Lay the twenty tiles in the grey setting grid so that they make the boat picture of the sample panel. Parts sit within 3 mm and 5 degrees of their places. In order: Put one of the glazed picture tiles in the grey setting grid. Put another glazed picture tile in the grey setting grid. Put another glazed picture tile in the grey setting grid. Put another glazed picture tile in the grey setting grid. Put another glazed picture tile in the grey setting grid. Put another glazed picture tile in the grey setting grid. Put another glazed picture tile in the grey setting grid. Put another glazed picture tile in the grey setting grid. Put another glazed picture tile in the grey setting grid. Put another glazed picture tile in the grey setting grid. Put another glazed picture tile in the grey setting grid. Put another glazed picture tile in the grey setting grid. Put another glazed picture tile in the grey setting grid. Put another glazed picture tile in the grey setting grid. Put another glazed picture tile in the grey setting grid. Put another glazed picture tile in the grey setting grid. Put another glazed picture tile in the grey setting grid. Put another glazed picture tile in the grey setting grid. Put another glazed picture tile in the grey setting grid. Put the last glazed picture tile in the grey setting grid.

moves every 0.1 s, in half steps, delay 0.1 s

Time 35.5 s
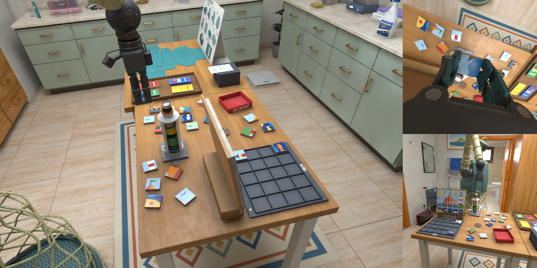C539 R453597426500600500478500598045e398444374

R611450454500540500500e517500482
R616460451500546500500e524508494
R617464452499550498500e528514503
R620474453499554498500e536520515
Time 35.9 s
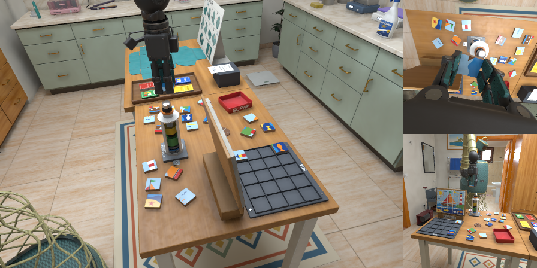C539 R477586416499600500509500600045e403446371

R620488453499556498500e546528523
R622496449499558498500
R621502447499558498500
R615508449499556498500
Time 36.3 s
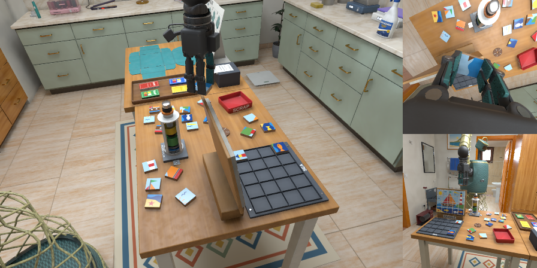C539 R503583405499600500549500587045e415453375

R607518452499552498500
R595544455499546498500
R581572459499538498500
R572594460499534498500
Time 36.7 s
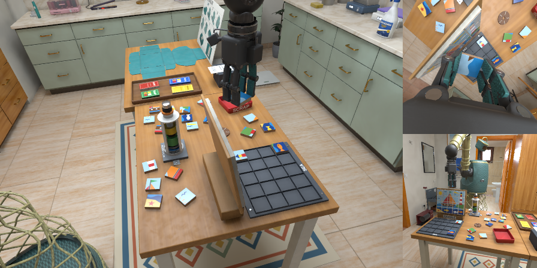C539 R527592394499600500580501560045e430465379

R568604461501532497500
R568606461501528497500
R565608457499528498500
R565608457499526498500
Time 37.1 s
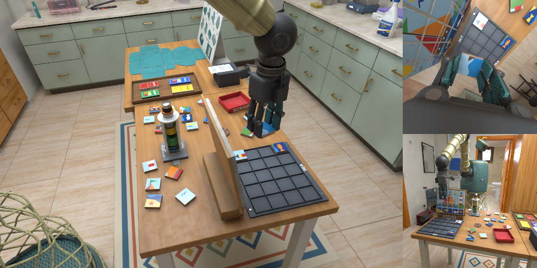C539 R540612386499600500590501543045e448483380

R564608458501524497500
R560606456501520497500
R554602455501518497500
R544590464501514497500
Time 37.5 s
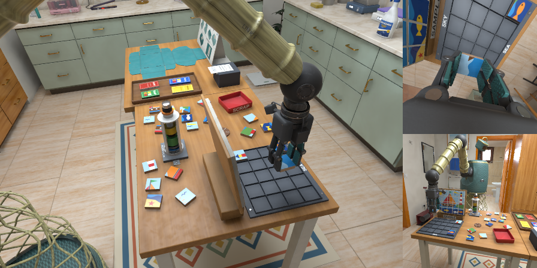C539 R554634376499600500596501527045e462503377

R530576476501508497500
R515552486499504498500
R504530495
R500512500
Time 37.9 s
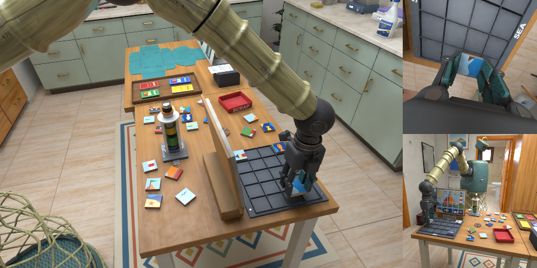C539 R560649371500600500598500521045e468514376

R498506501
hold
hold
hold
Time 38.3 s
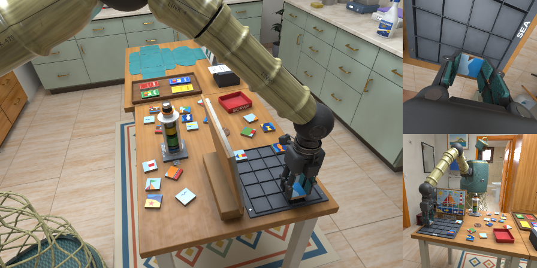C539 R560650371500600500598500522045e468515376

hold
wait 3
R497504499
R498510497
R499514498
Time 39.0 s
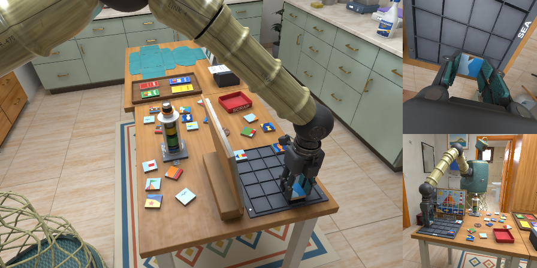C539 R560652371500600500598500522045e468515376

R500516500
R498514501
R498510501
R498506501
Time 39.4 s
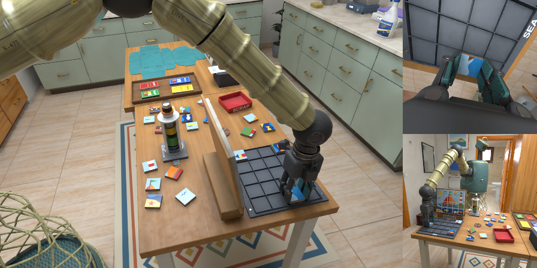C539 R560655371500600500598500521045e469518376

hold
hold
hold
R498498501500500500510
hold
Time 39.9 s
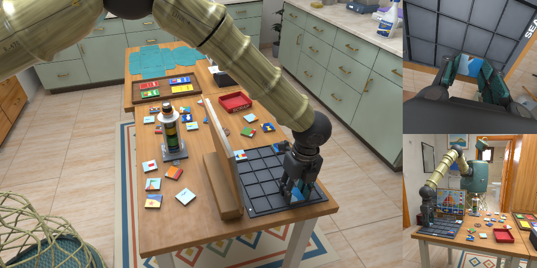C539 R560656371500600499598500521045e469518376

hold
hold
R499500498
hold
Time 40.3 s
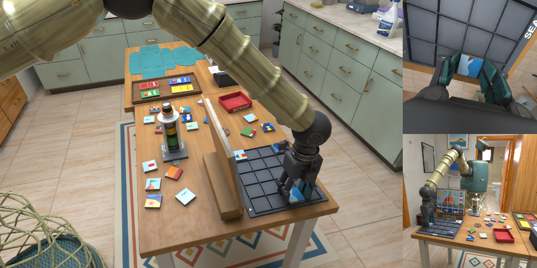C539 R560656371500600499598500522055e469518376

hold
hold
R497484499
R495468496
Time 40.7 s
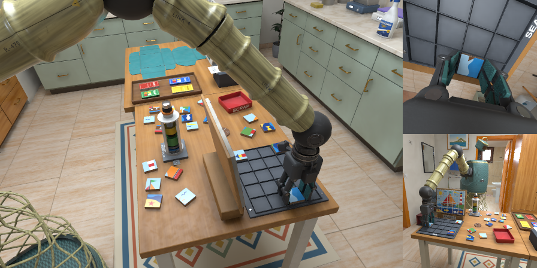C539 R560655371500600499598500522055e469517376

R485444484
R473424465500502500500
R456414447500504500500
R442412433500504500500
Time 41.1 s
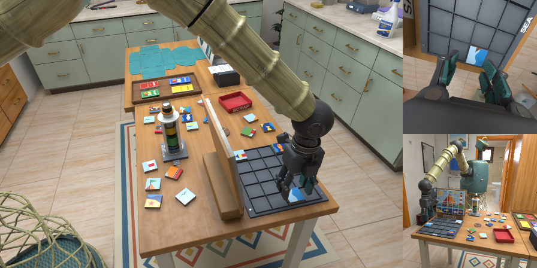C539 R555640364501600500598500520055e464503372

R436412427501504502500
R432412429501506502500
R427416433498506501500
R424422438498506501500
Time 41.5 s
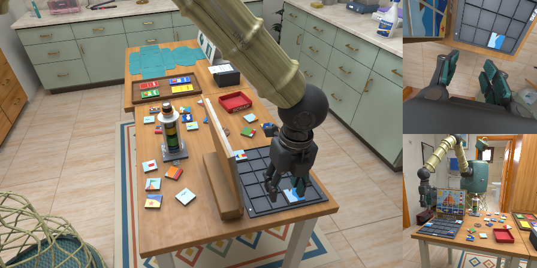C539 R540622348501600501599499516055e453482363

R414444441499506503500
R402468445499508503500
R390488452498508501500
R380498466498510501500
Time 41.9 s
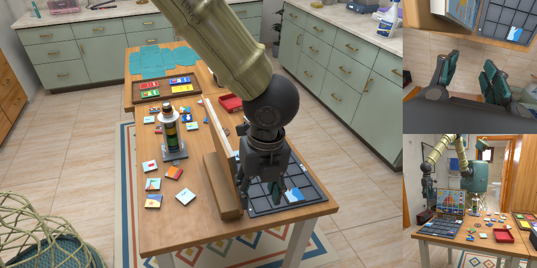C539 R520614336501600501599499511055e440467357

R376514490498510501500e456460491
R378530508499508503500
R385548525499508503500
R398558541498508501500
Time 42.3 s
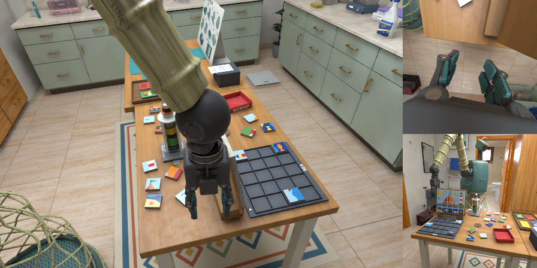C539 R491622338501600500600499503055e433460355

R402562554498508501500
R407560563499508503500
R413562571501508502500
R419562577501506502500
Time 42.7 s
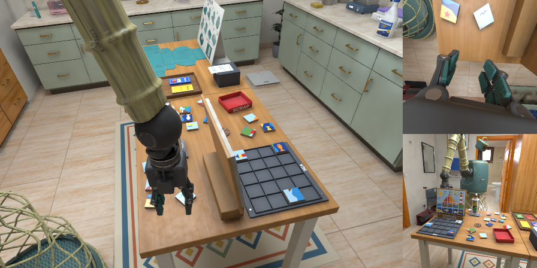C539 R474634350501600500600499498055e434462361

R424560581501506502500
R433558580500504500500
R445554569500504500500
R460546552
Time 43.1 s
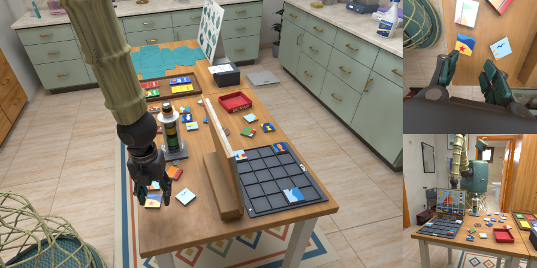C539 R459647367500600499600500494055e440470369

R476534532
R488524518
hold
R499502503
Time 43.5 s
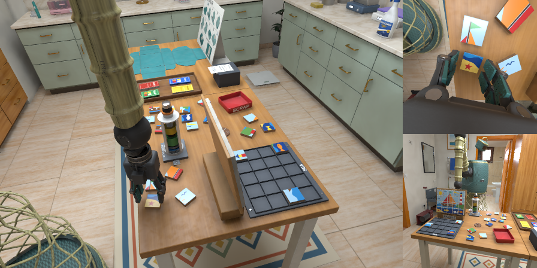C539 R456652371500600499600500494055e444474370

hold
hold
hold
R502508499
R505516497
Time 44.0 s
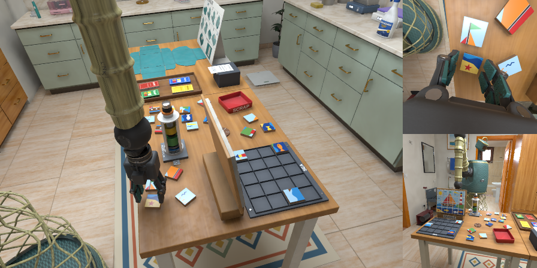C539 R456652372500600500600500494055e445475370

R505520497
R503520501
R500514500
R497508499
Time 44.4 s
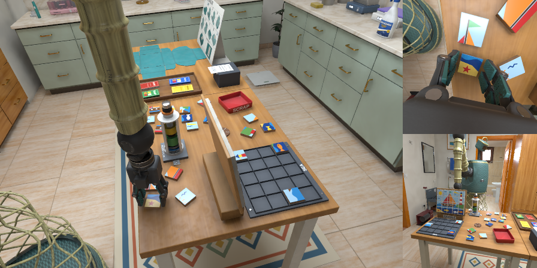C539 R457657371500600500600500494055e449479369

hold
R500500500
R500500500502500499475
hold
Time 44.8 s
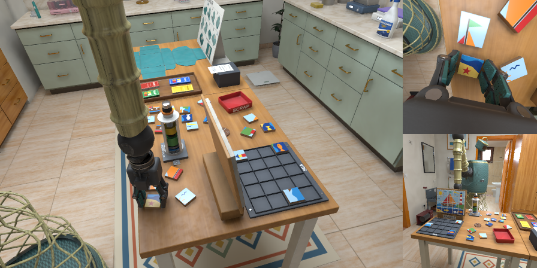C539 R457658371500600500600500494055e450479367

R500498500500500500500
hold
hold
hold
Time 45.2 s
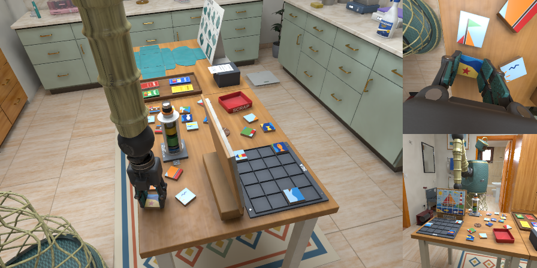C539 R457657371500600500600500494045e450479367

hold
R497490499
R500476500
R502460496500498500500
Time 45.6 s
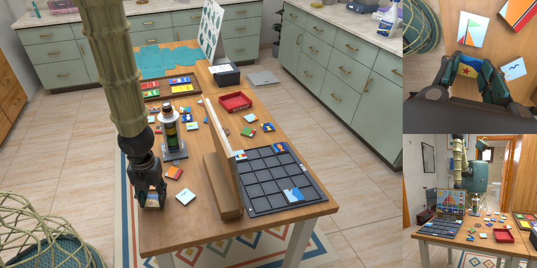C539 R457656371500600500600500494045e448477368

R508450487500496500500
R524456470500492500500
R540470452500488500500
R561484432500480500500
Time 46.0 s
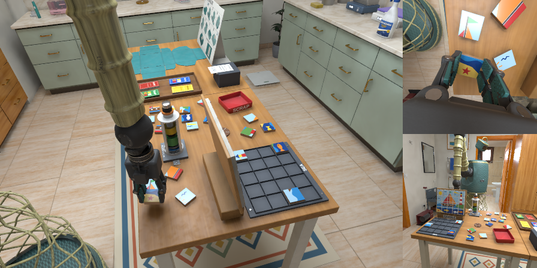C539 R460647366500600500600500499045e441470365

R573492419498472501500
R579496413497466499500
R585498414499462498500
R588500416499460498500e529518424
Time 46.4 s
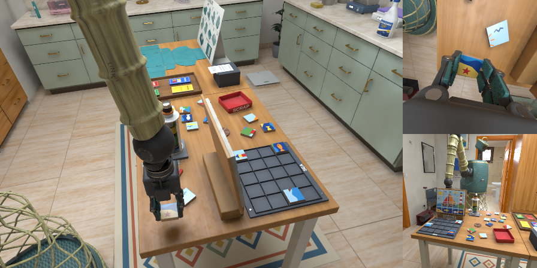C539 R476645349500600500598500521045e446472352

R592500418499456498500e527522428
R598500427499454498500
R603500435499452498500
R608498446499450498500
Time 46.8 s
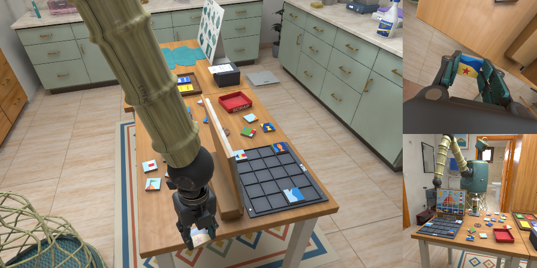C539 R497645332499600500585500552045e452477337

R613500457499450498500
R617500478499450498500
R620500501501448497500
R617498526501448497500
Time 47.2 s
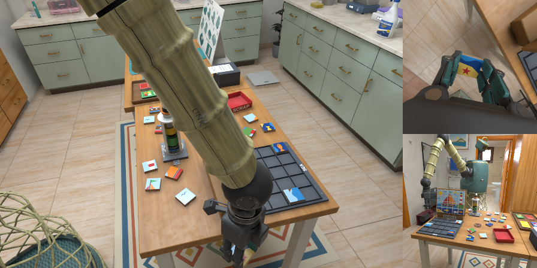C539 R522646324499600500559501580045e459487328

R613498546501450497500
R603498566501452497500
R594498582501454497500e533554514
R586496595502454499500
